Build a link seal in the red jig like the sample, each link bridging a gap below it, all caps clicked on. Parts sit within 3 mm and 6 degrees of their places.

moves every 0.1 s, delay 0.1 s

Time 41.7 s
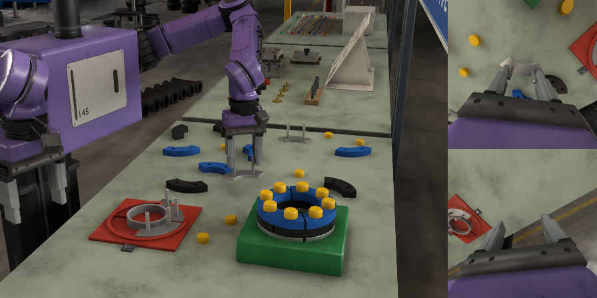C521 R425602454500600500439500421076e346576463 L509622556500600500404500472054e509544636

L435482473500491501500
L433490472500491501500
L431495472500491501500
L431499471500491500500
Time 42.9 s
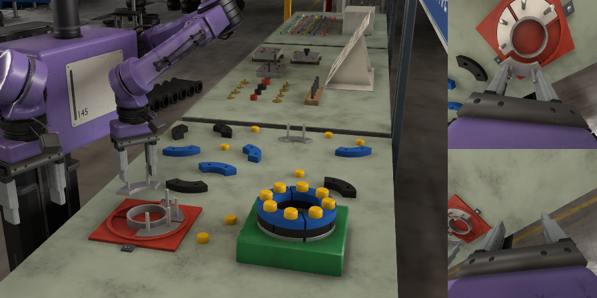C521 R425602454500600500439500421076e346576463 L452625532500600500414500449054e498544597

hold
hold
hold
hold
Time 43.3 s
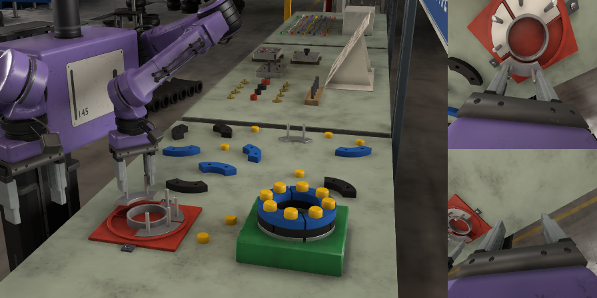C521 R425602454500600500439500421076e346576463 L452628532500600500414500449054e498545597

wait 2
L500500500
L501502500500501500500
L501504500
L501506500
L500506500
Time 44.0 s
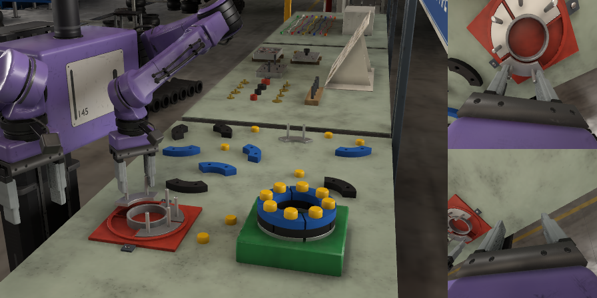C521 R425602454500600500439500421076e346576463 L452629532500600500414500449054e498545596

L500507500
L500507500
L500507500
L500506500
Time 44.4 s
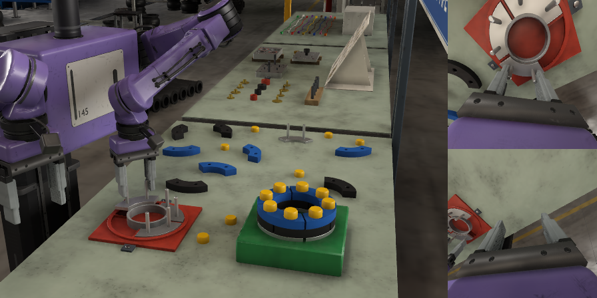C521 R425602454500600500439500421076e346576463 L452631532500600500414500449054e498547596

L500506500
L500506501
L500507501
L500505501
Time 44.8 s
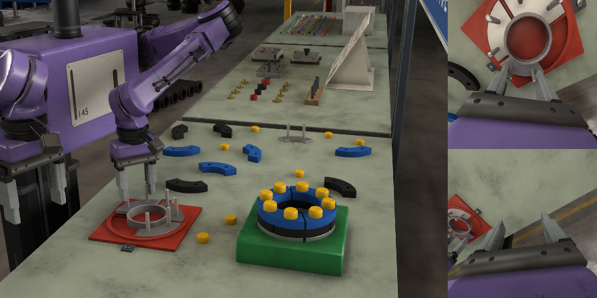C521 R425602454500600500439500421076e346576463 L452633532500600500414500449054e498548595

L500503500
hold
hold
hold
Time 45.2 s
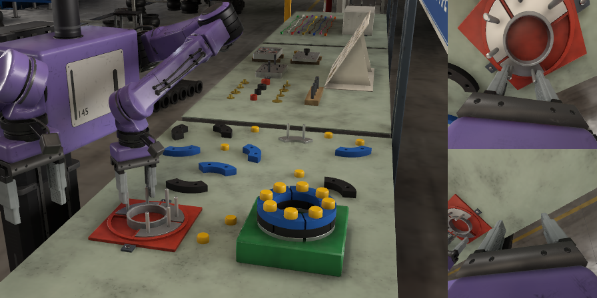C521 R425602454500600500439500421076e346576463 L452635532500600500414500449054e498548595

L500500500500500500510
hold
hold
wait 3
L500494501
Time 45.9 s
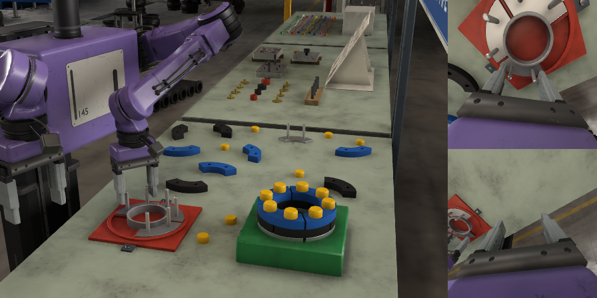C521 R425602454500600500439500421076e346576463 L452635532500600500414500449064e498548595

L500488501
L500479501
L501474502500501500500
L508474509500502500500
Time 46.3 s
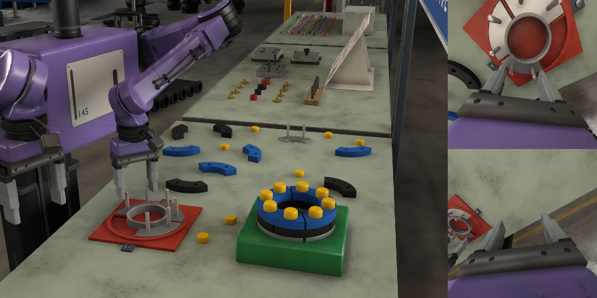C521 R425602454500600500439500421076e346576463 L452631532500600500414500449064e498547596

L517479519500504500511
L529485533500506500500
L538490544500507500500
L544494551501508500500
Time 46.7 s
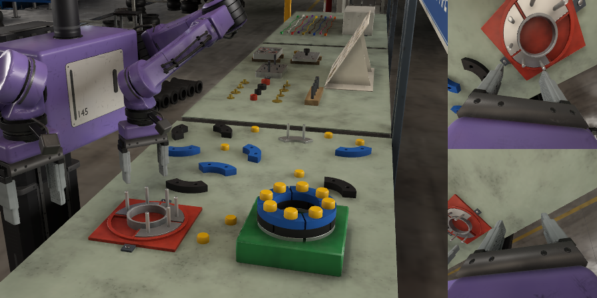C521 R425602454500600500439500421076e346576463 L458624538500600499411500454075e501543603

L546497554501509500500
L547499555501509500500
L546499555501509500500
L546499555501509500500
